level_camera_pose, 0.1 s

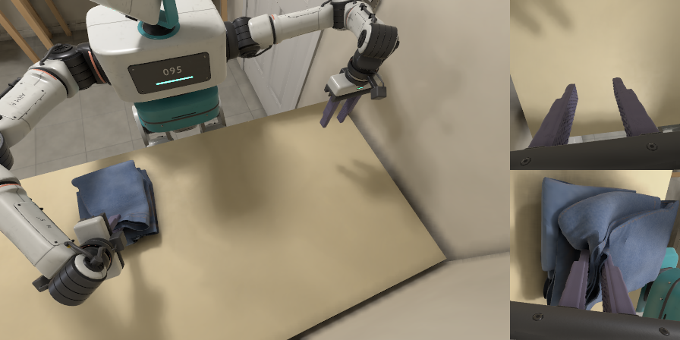R -308 666 171, -23 79 57, -27 -61 75, 16. L 285 569 475, 0 100 0, -93 0 -37, 50. Base. Camera 1521, 8 89 46, 100 -9 0
R423667293477579557473439575016 L571642369500600500407500463050 B500500500

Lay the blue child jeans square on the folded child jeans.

R423668293477579557473439574009
